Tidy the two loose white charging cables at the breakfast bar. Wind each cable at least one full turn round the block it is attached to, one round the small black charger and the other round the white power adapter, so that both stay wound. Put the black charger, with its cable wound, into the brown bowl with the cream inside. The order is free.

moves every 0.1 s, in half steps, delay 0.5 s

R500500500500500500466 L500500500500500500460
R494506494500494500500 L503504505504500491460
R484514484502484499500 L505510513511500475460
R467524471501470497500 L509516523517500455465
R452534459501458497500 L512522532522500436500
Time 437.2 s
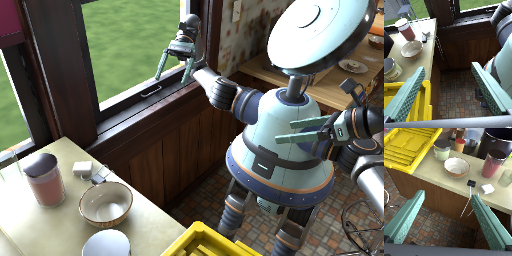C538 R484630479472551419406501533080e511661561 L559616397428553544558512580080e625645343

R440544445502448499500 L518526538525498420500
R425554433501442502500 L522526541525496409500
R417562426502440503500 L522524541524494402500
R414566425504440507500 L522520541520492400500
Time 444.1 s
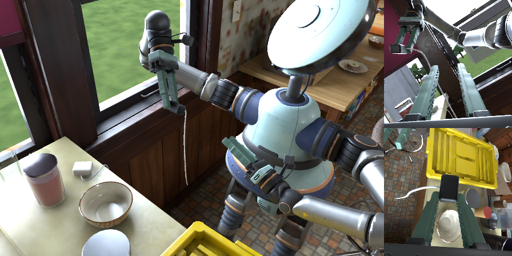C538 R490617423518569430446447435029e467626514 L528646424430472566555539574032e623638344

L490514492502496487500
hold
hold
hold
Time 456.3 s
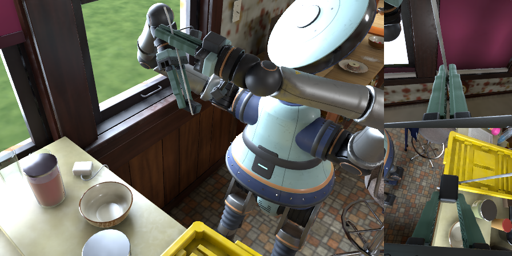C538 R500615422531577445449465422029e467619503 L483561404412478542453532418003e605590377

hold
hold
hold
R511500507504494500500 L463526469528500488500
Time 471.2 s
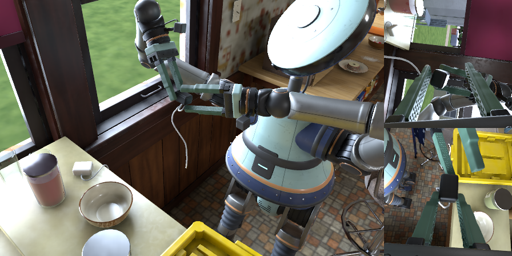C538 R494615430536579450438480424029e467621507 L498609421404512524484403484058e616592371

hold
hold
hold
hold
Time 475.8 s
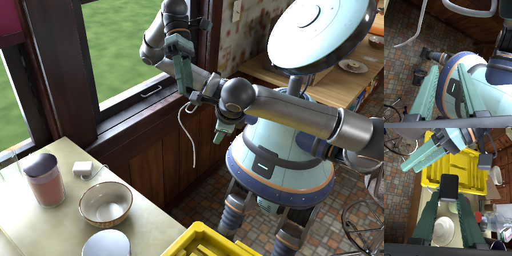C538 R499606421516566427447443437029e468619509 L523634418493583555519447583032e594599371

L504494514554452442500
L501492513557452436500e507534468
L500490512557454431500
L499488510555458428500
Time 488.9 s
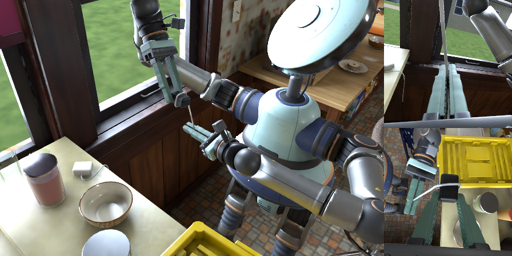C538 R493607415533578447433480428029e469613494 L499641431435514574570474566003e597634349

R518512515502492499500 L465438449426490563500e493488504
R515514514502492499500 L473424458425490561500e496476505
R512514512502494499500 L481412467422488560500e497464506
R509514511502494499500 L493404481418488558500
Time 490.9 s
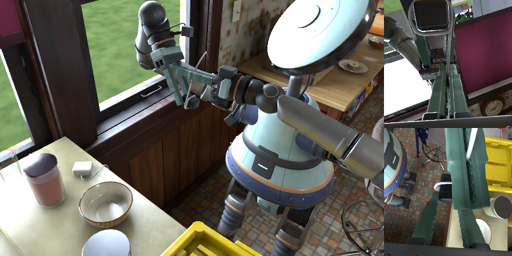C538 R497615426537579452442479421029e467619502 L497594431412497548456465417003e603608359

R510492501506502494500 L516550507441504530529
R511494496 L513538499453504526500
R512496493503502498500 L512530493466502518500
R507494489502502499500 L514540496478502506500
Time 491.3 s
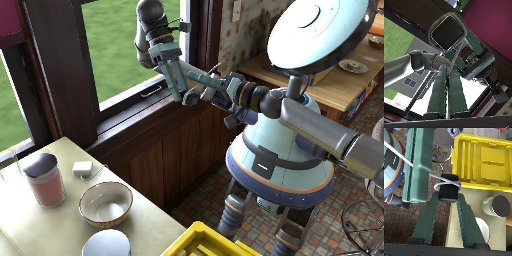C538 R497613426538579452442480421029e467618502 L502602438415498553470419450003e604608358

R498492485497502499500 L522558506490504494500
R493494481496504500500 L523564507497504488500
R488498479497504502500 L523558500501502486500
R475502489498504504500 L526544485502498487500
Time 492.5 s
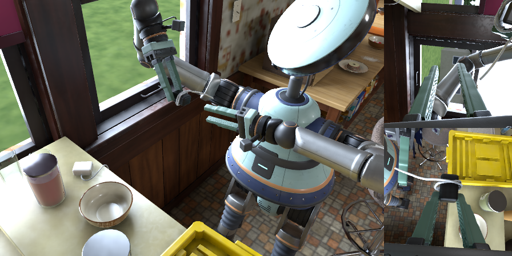C538 R492611423535580451438481424029e468617500 L515630435417513554480402492032e613613353

hold
hold
hold
hold
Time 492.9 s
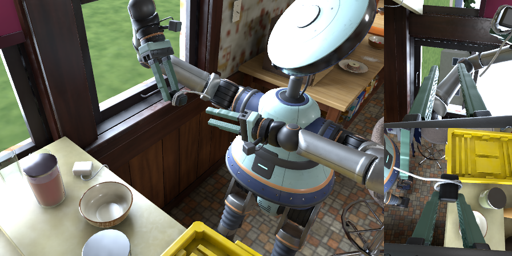C538 R490612424535580451437481425029e467617500 L515630433416513553480402491032e616614352

hold
hold
R488514495495506503500 L507498484514496492500
R472530489491516508500 L515498463531490482500
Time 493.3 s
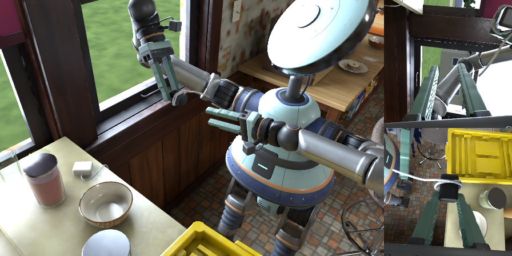C538 R490612424535580451437481425029e467617500 L515630433416513553480402491032e616614352

R458548481488526512500 L523500445548482471500
R444562473486536515500 L528500430564478462500
R432574468487548517500 L529500423576476460500
R420584464486560515500 L528498421587472458500
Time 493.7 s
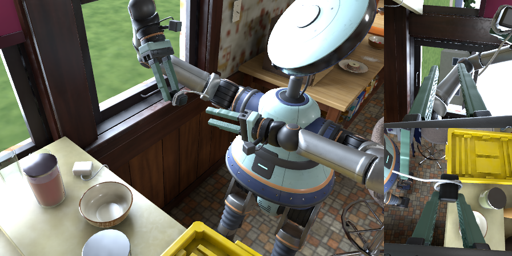C538 R490612424534580450437481425029e467617500 L516630433416513553479403490032e616614352

R422582462489564509500e500526528 L520502432590474456500
R426580462492566502500e499512505 L513504443591476458500
R434576463496566493500e494504485 L506506455591476458500e531510505
R441572463495564484500e492500470 L502508464590480456500e519504505
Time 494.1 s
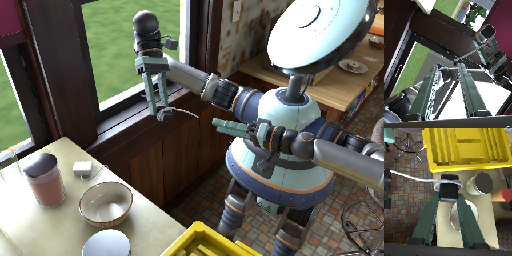C538 R478626418509577436422466448029e466626510 L522630418412512545461427443032e633620350

R447568466495564475500 L499510475592480455500e508504502
R453566467493562469500 L500514484594480454500e500506500
R461568470491558466500 L501516490591480453500e502502499
R467572471490552464500 L503518494588480452500
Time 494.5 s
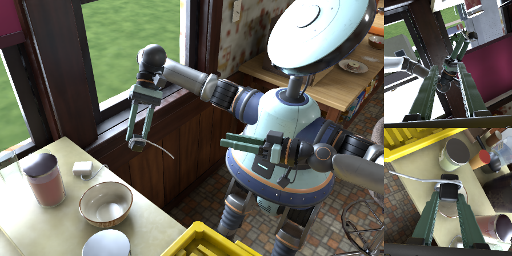C538 R462643410476573436408462492029e465630512 L525631405408513537462494408032e643624351

R473576479491540468500 L506516499578482459500
R482576485492526479500 L505514501566484466500
R493566492496514489500 L505510501551488472500e501496502
R498548497 L503508501535492481500e501494502
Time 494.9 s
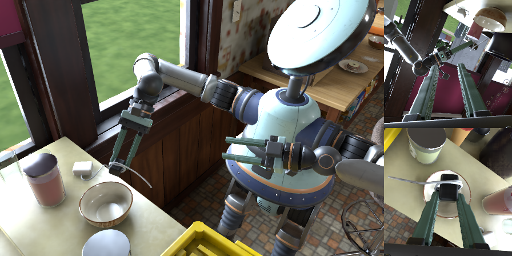C538 R452658403465577447408483536029e463630503 L525634401408520534486565425032e645625351

R500526500 L503504501517496490500
hold
L500500500500500500500
hold
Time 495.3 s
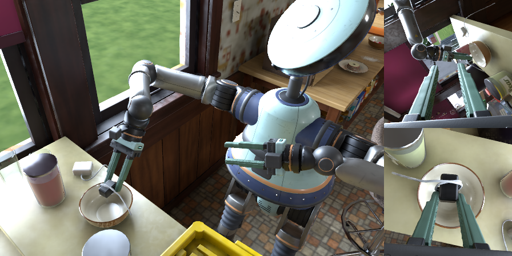C538 R448674399467580450417500555029e461635500 L527637401410526535514593466032e645625351

L500500500
R499502498
R495514499
R489528497
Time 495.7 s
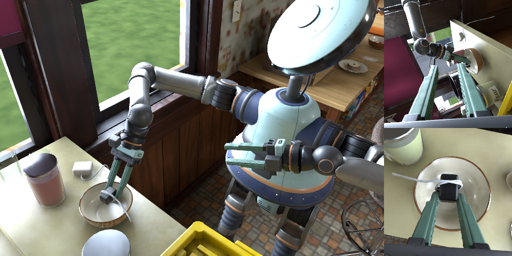C538 R447678399467580450417500556029e461636500 L527637401411528536519595474032e645625351

R485540498
R485546498
R488544500
R492536502
R495528503
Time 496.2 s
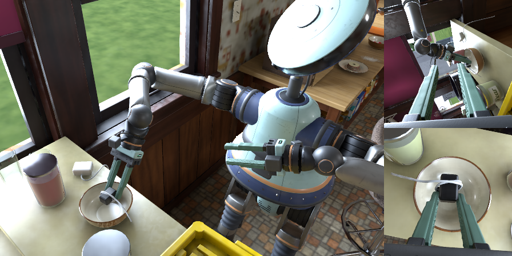C538 R447679399467580450417500555029e461637500 L527637401411527536519595474032e645625351

R498522501500500500511
hold
R501504502
hold
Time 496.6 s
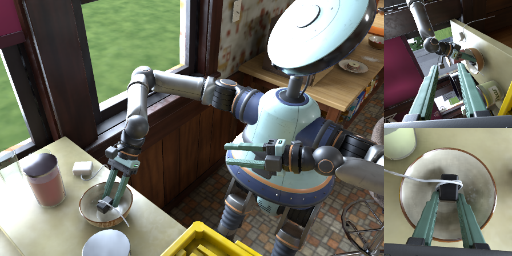C538 R444688399467580450417500555029e461640500 L527637401411527536519595474032e645625351

R500500500
hold
hold
hold
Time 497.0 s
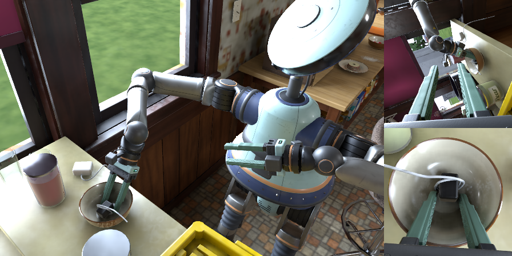C538 R443693399467580450417500555040e460642500 L527637401411527536519595474032e645625351

R505482509 L501502502514496492500
R511462519 L502506503532492483500
R516436528e507474528 L501510506549488473500
R515422537497504502500 L502514508565486464500
R492428565490522506500 L503516510577482457500e494492501
R468450591484542512521 L505516513582478454500
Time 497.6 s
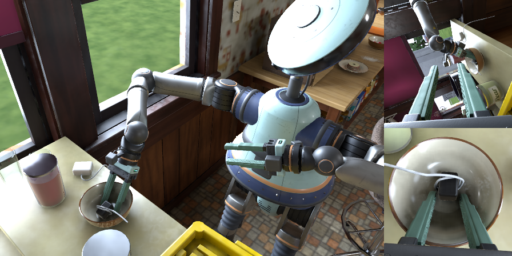C538 R444693399467580450417500555040e461642501 L527637401411528536519595475032e645625351

R452476600488560512500 L504516514583476451500
R449498598498570508500 L504516511583476448500
R452508589504574500500 L504518507585476447500
R459514580507570491500 L503516510581476448500
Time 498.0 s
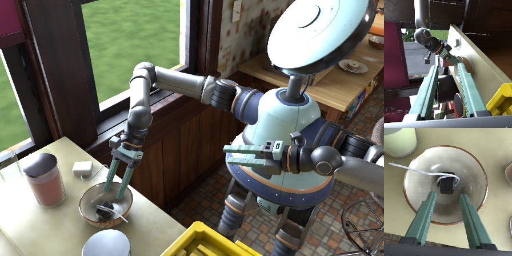C538 R446678407464578449419500558040e463638510 L527640402414532540541590517032e644625351

R463526566506562487500 L504514511572476453500
R464538549502548485500 L503510510558480461500e498488504
R470542527501528490500 L501508506544484469500
R477540509 L500504504532490479500
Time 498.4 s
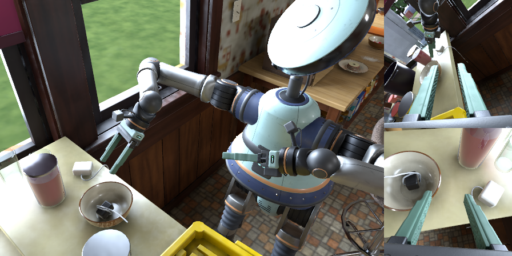C538 R437674428439572467452500588061e465640517 L528643405419535547559542569032e642624351

R487526498 L501502502517494490500
R495510499500500500500 L502500499505498497500
hold
L500500500
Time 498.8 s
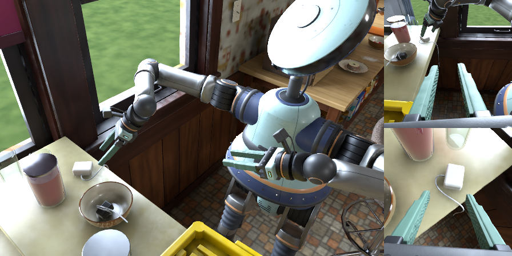C538 R429680441438579494491500600061e464641515 L529646407423536553550483585032e641622351

R497502499500500500496
R485512498
R469526495500502500500
R462534495
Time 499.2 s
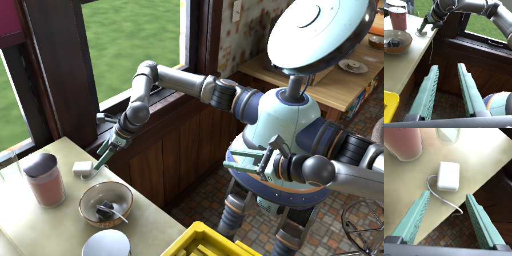C538 R426685441439579496493500600061e464641515 L529646408424536554545470584032e641622351

R463536496
R473532497
R483522499e499500494
R492512498e500494496
R497502499
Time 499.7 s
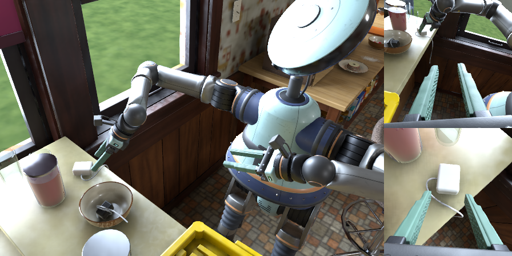C538 R422688440439579496494500600057e463643513 L529646408424536554546470584032e641622351

hold
R501500502500500500460
R500500500500500500460
R500500500500500500460
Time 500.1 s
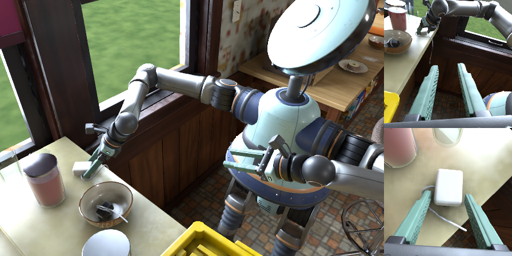C538 R417694440439579497494500600057e463643513 L529646408424536554546470584032e641622351

R500500500500500500460
R500500500500500500490
R500500500500500500490
R500500500500500500490
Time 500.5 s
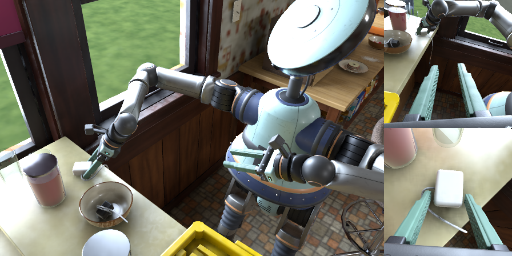C538 R417694440439579496494500600048e463643513 L529646408424536554546470584032e641622351

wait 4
R500482500 L499502503512496493500
R500460500 L500504504523492484500
R505436501500498500500 L502506508537488476500
R517422501503492498500 L503508510549482469500
R543410493510476494500 L503510512558480461500
R569408483516458488500 L503510512563478458500
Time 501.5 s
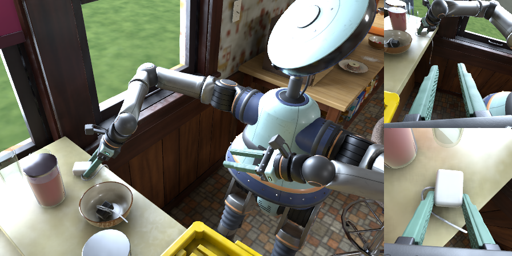C538 R417694440439579496494500600044e463643513 L529646408424536554545470584032e641622351

R586410477519444489500 L503510512564476455500
R592414476517436490500 L503510512563476453500
R592420476515432491500e506466494 L503510512563478453500
R591420474515428494500e507462491 L502512511563478453500
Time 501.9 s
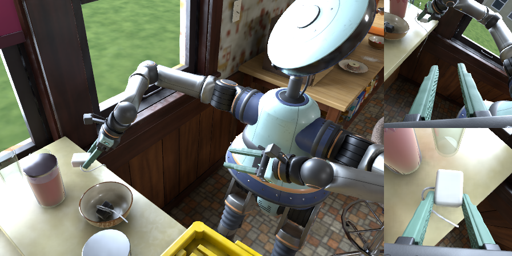C538 R419680440440580495489498599044e464639513 L530648410425534557527437573032e641622351

R588424476511428498500 L502512511562478452500
R586426477506426503500 L502510511562478452500
R581430480503426505500 L499510510561478450500
R579432481500426507500 L500512507561478450500
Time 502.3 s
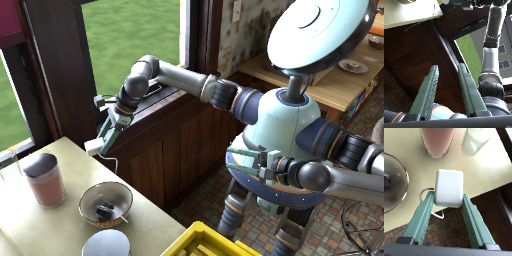C538 R435663436450585484454490588044e464634513 L530650412426531559496409542032e640621351

R575436481496428509500 L499512505559478451500
R574436484494426513500 L497512506560478448500
R571440486489428516500e505490504 L497512506560480448500
R569442487484430516500e504494507 L496512505562480447500
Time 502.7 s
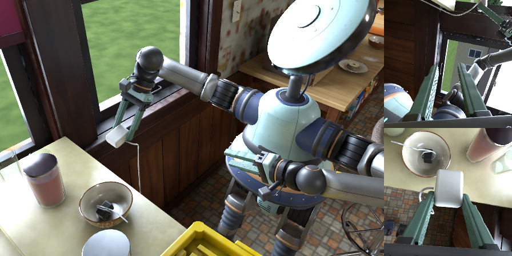C538 R454646430464588468416484552044e466628511 L530652414427528562459409493032e638620351

R564446490484434516500e503496505 L496512505560480448500
R556452492483440515500 L494510506561482450500e482492501
R550456494481446516500 L494510506563482449500e481494500
R545462497480452514500 L493510504562482447500
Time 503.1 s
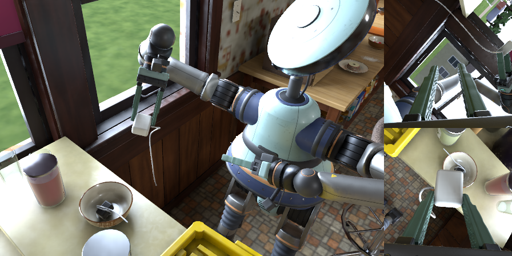C538 R470632427480585451402478501044e466624510 L530654416427527563435444450032e636619351

R538468498482460513500 L493510504560482448500
R531472498486466511500 L493512504561482450500
R527476498488474507500 L495512503561482450500
R522482498490480506500 L494510501561482450500
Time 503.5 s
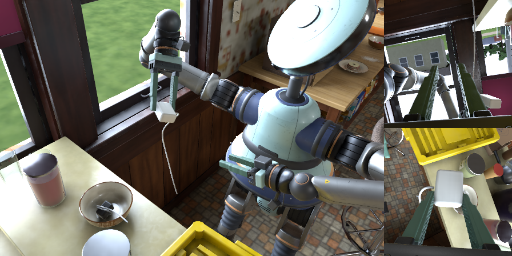C538 R484621424498577436416464459044e467623511 L529657417429525566432500427032e633618351

R516488500491484505500 L492510502561482450500
R509492499493488504500 L491510505563482449500
R504494500 L492510502561482450500
L492510502561482450500
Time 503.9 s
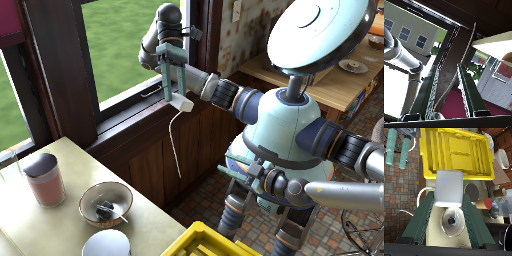C538 R493612423514568428439449440044e467624511 L527659418430521568457563436032e628618350

L493508504553484457500
L493508504546488464500e494524490
L496506500535490472500e496520493
L497504499524492481500
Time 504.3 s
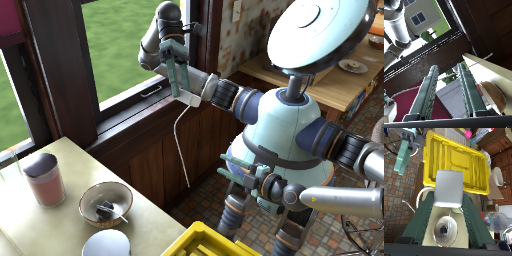C538 R496610423519565426447444437044e466625511 L525661419428517568489593465032e625619350

L498502501513496490500
hold
hold
hold
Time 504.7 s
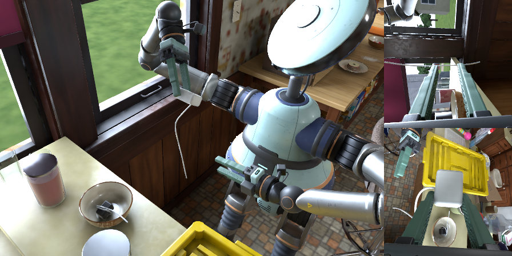C538 R497610423519564426447443437044e466625511 L524663419426514566526596509032e623623348

R500500500
hold
hold
L492504502512498493500
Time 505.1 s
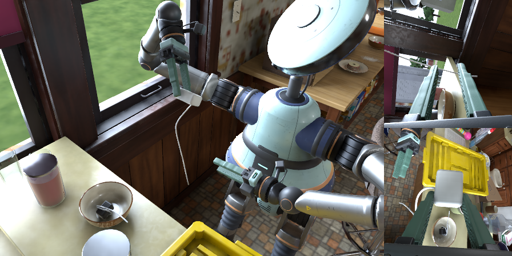C538 R497610423519564426447443437044e466625511 L523664419425513565532593518032e623624347

L484508505523496484500
L475510508531492474500
L468512509537490469500e464514498
L468514509542490468500e461512500
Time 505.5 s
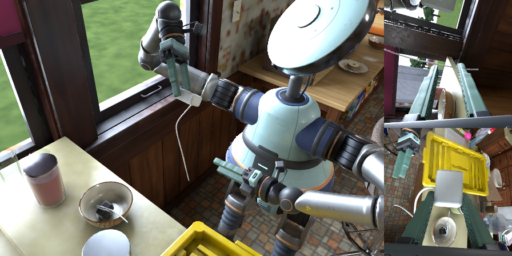C538 R497610423519564426447443437044e466625511 L523664419425513565532593518032e623624347

L467514508542490468500e462518499
L467514508542490468500e464520498
L468514509542490468500e465520500
L468514509541490467500e468520500
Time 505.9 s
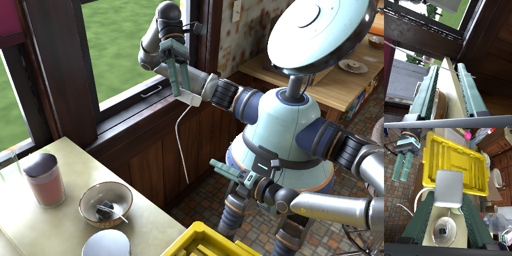C538 R497610423519564426447443437044e466625511 L519665420424512564543583536032e616627347

L466514509541490467500e465520504
L462514511542490468500e464526503
L458514516540490469495e463538504
L453514523533492473500e456536508
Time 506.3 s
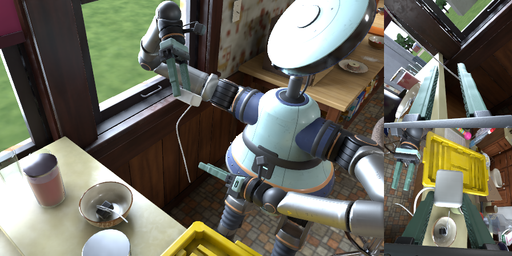C538 R497610423519564426447443437044e466625511 L513668422423510563555559559032e610630347

L452514529524494481494e452530512
L458508527511496491500e451516520
L468506521503498498484e460502519
L484502512e478496511
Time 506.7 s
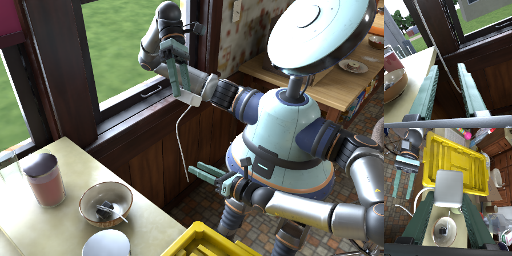C538 R497610423519564426447443437044e466625511 L504672424421510560561519577032e600637347

L495500503e491498505
L500500500
hold
hold
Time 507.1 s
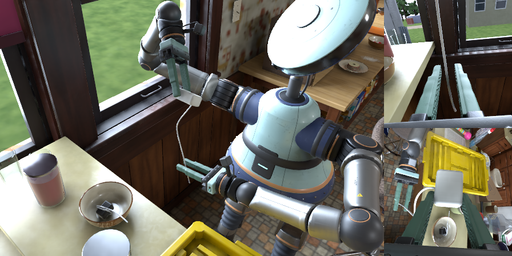C538 R496610423519564426447443437044e466625510 L494674430420511559559499581018e590641351

hold
R515474505508498493500 L510486489494500501500
R531444509518496483500 L521470476489498504500
R544416520526494473500 L534454468479498508500
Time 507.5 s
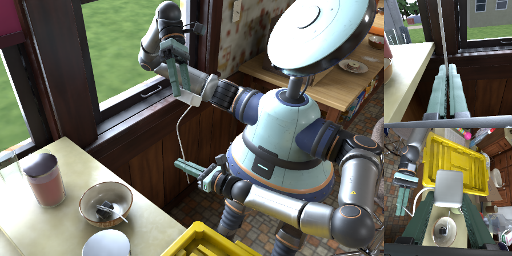C538 R497610423519564426447443437044e466625511 L493674431420510559559500581003e589641351

R545404529530492468500e529424443 L538444461470498513500
R534418533526492466500 L510436434459494522500
R521442527518492468500 L473438404452488529500
R509472511510492482500 L451444390453484530500
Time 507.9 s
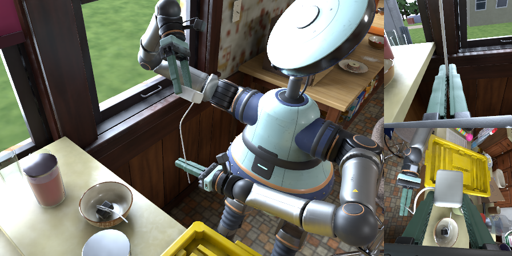C538 R500604424525567430445451433044e467620506 L495671428419512558558504581003e593637351

R507486496502490496500 L442452386456480528500
R510500485498490504500 L439454385460480526500e500486507
R509512483496490505500 L436446380459480529500e493496504
R506524483497490506500 L436438380455480529500e489502502
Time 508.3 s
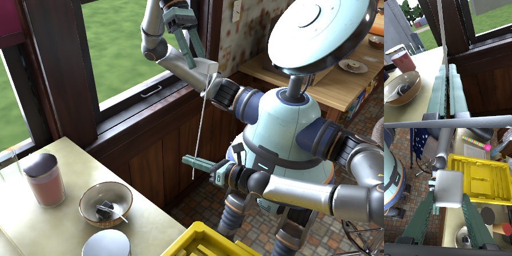C538 R507589430543572446441477423044e472608496 L497657415414514550551535578003e604621351

R507532484498490508500 L440426382450480530500e488502503
R507538491499490510500 L451414397446482530500e486492508
R503542498499490510500 L462402413443482529500e486478515
R498546504498492508500 L471388436439484531500e486470520
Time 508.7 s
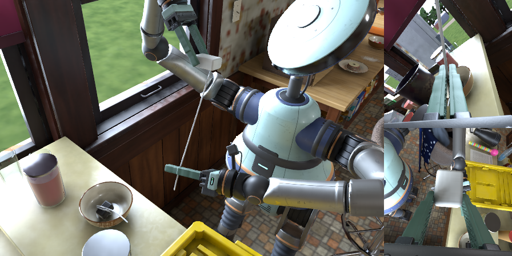C538 R508589427545573449446477419044e473607492 L485644392406507534530567568003e606618352

R494550506498494508500 L479374452435488532500e486466524
R493548509498496508500 L487366478433490533500e489462528
R492546510500498507500 L497364499433490533500e491458531
R490542511499498505500 L504368523432492531500
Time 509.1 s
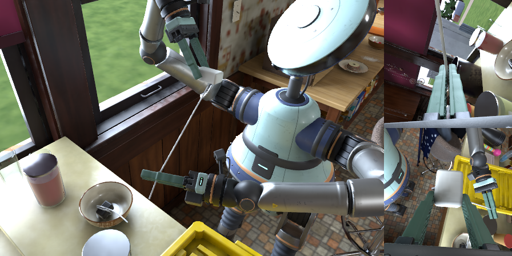C538 R509596424543575450452472417044e471609492 L476628373402498522508590543003e604617353

R489540509500500504500 L509378539435496527500
R490532506500502504500 L512402544444498524500
R491524505 L512430540459498517500
L507462519477498509500
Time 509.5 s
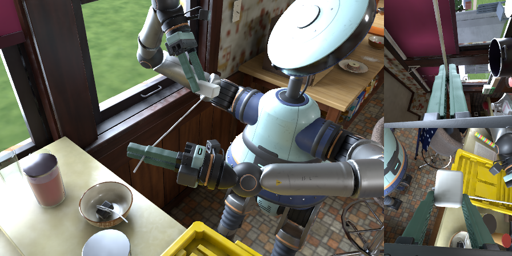C538 R508607425539576449456467417044e468616497 L473597367403482518480598490003e602607360

R499510503503500501500 L501486502
hold
L499498494501500502500
hold
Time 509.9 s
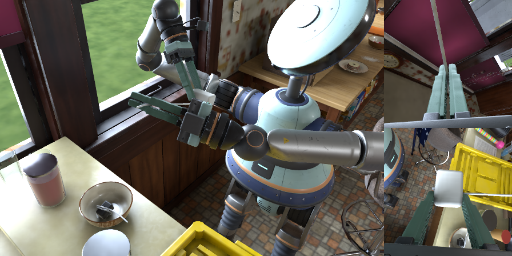C538 R505612426536576447455464418044e466620501 L476577377406476525466581452003e602600366

hold
R497512502503500501500 L506472515485498506500
R492518502503502501500 L516444539467498515500
R487524501501504502500 L529426569449498521500e513464534
